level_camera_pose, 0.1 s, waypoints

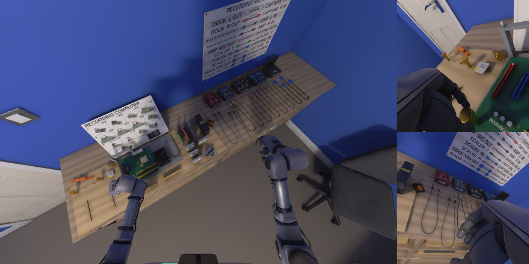R 331 679 212, 0 100 0, -1 0 100, 32, tips 15 23 124, 23 70 125, 5 70 126, -13 70 122, -33 70 109. L -445 852 39, 0 100 1, 99 0 10, 10, tips 15 -29 125, 22 -65 126, 5 -43 74, -11 -40 66, -27 -38 59. Base. Head 0 66. Camera 926, 0 91 41, 100 0 0
R583670303500600500499500600032t500500500i500500500m500500500r500500500l500500500 L389713260500600501599500510010t500500500i500500500m500500500r500500500l500500500 B500500500 E500500

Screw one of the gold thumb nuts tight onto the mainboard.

R583670303499600500499500600032t500499500 L388713260500600499591499459000t502486495i499516494m500500497r500500497l500500498 E501500
